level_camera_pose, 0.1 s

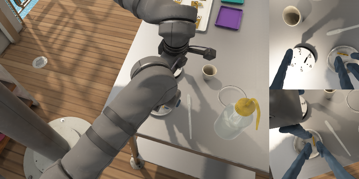R 55 587 302, 16 94 30, 87 1 -50, 14. L 92 592 405, 6 99 10, -48 12 -87, 124. Camera 640, -5 86 51, 100 6 0
R514647325516594530587501450014 L523648351506599510452512413124

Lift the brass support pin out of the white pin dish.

R514647326516594530587501450014
